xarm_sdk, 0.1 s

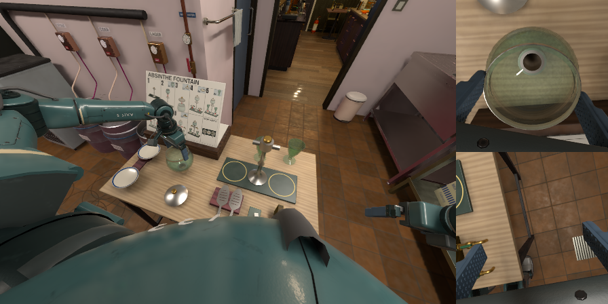R 363 -327 243, 34 1 -94, 1 -100 -1, 110. L 436 387 144, 0 0 -100, 29 96 0, 98. Base. Head 20 49. Camera 103 27 641, 62 23 -75, 35 -94 0
right.set_servo_cartesian([363.2, -327.4, 243.3, -179.6, -20.1, 0.5])
right.set_gripper_position(850)
left.set_servo_cartesian([435.8, 386.9, 144.0, -179.9, 0.0, 163.0])
left.set_gripper_position(759)
base.move(0.0, 0.0, 0.0)
head.move(20.4, 48.7)

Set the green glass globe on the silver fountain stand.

right.set_servo_cartesian([363.1, -327.5, 243.2, -179.6, -20.1, 0.5])
left.set_servo_cartesian([436.2, 382.8, 159.0, -180.2, 0.4, 169.0])
left.set_gripper_position(719)
